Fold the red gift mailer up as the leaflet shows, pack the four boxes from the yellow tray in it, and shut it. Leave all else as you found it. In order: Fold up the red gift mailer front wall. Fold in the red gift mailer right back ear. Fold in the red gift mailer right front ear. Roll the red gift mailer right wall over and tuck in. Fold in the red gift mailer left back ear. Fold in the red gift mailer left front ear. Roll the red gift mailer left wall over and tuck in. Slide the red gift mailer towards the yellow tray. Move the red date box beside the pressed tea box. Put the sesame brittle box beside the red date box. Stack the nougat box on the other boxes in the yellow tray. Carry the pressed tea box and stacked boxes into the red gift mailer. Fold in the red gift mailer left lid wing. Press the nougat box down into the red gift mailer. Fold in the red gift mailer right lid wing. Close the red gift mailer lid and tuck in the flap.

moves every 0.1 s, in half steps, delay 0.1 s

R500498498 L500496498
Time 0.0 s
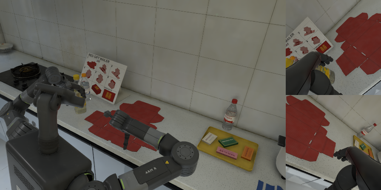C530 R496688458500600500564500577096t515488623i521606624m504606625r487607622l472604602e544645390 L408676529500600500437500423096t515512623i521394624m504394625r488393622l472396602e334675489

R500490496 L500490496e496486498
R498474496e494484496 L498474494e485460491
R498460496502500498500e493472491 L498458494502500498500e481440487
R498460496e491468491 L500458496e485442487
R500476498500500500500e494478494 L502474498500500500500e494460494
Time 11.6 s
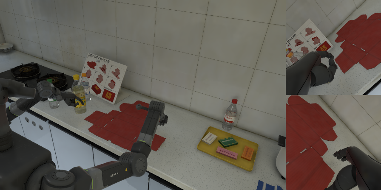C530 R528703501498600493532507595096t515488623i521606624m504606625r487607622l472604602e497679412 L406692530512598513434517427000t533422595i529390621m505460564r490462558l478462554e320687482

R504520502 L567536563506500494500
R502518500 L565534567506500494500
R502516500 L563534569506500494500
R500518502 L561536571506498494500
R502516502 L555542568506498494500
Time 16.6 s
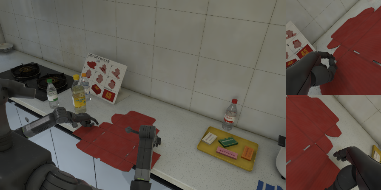C530 R518710470497600496535505594096t515488623i522605625m504602626r487607622l472604602e501701383 L425718517519597518429526434000t533422595i530396623m505460564r490462558l478462554e328706470

R526496586518512507500 L511490411500526500500i499495498
R524500588522514506500m500502500 L513492411498524500500i500496499
R524502586522516506500 L515494409498524502500
R524502586522516506500 L517496409498522500500
R524502588524516506500 L517496407500520500500
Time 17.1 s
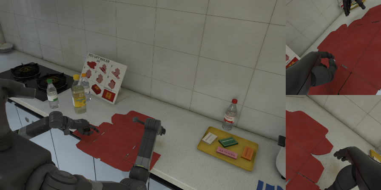C530 R524710491491599511545494589096t515488623i521606624m504606625r487607622l472604602e498699395 L428717495521597514417525450000t533422595i529390622m505460564r490462558l478462554e326707468

R522504586524516506500 L519496407500516500500
R522504586524516506500 L523496405498512500500
R524502588524516506500 L527504408498508500500
R524502588524516506500 L531526412
R518502578520516503500 L528538426500502500500
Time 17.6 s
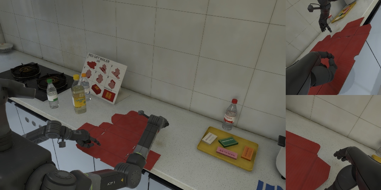C530 R530712515487594532557481580096t515488623i521606624m504606625r487607622l472604602e492692409 L435717471523597511412525459000t533422595i529390622m505460564r490462558l478462554e332713464

R509500545512510501500 L515524457
hold
hold
R500498498
hold
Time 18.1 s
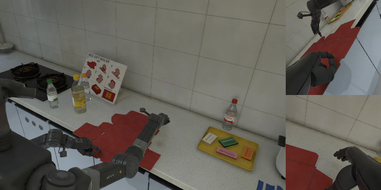C530 R532712524488591539562476575096t515488623i521606624m504606625r487607622l472604602e489685417 L438722463523597510412525460000t533422595i529390622m505460564r490462558l478462554e336717459

hold
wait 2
Rt509505502i501504499m500501500
Rt540530500i502515493m500511498r500505499l500501500
Rt558560485i504527483m500526493r498515494l497504497
Rt547583465i505531476m500536484r497523488l493511491
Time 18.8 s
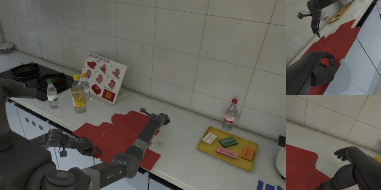C530 R532712524488591539562476575089t555515623i523620617m504619623r487613620l471604602e489685417 L438722464523597510412525460000t533422595i529390622m505460564r490462558l478462554e336717459

Rt505586453m500530483r496526484l490517485
Rt483558466m500517488r497517488l491514487
Rt484525485m500509491r498513488l494510490
Rt490507497i500499500m501503497l497503496
Rt497501500i499481509m501489508r500499501l499502497
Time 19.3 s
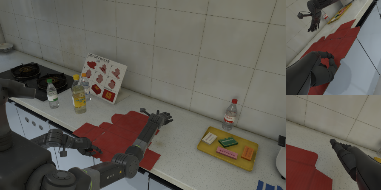C530 R532712524488591539562476575030t563600576i526639602m504651604r483641601l461620589e489685417 L438722464523597510412525460000t533422595i529390622m505460564r490462558l478462554e336717459

Rt501498502i498458509m501462516r502475514l502488507
Rt504496503i497449499m500445508r503453513l505469510
Rt504496502i498466494m500453498r503448502l506459504
Rt503497501m500474494r502463492l505465493
Rt502499500i500495497m500490497l502481492
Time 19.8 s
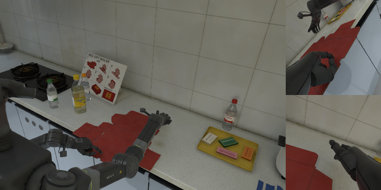C530 R532712524488591539562476575000t564597579i523583608m505589614r486584609l467577596e489685417 L438722464523597510412525460000t533422595i529390622m505460564r490462558l478462554e336717459

Rt501499501m500495497
Rl501498499
R498508500l501499499 L498506498
R496522504502500500500 L498516500e492500501
R494532506 L498522500e488500499
